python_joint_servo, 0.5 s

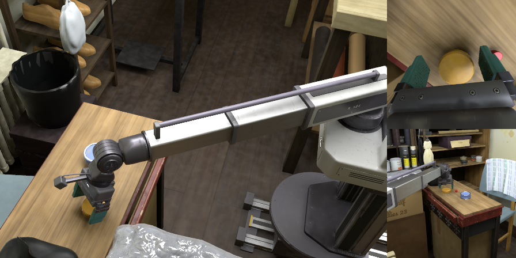R joints -36 209 209 7 -66 164, 759 544 780, 27 33 -90, 77 -64 0, 90. Torso joints 476. Base. Camera 378 1075 1796, 13 -66 -74, -96 -26 6
arm.servo_j([-0.632, 0.209, 0.209, 0.119, -1.144, 2.868])
arm.gripper.move(0.090)
torso.move(0.476)
base.move(0.000, 0.000, 0.000)

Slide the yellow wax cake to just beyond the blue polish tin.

torso.move(0.455)
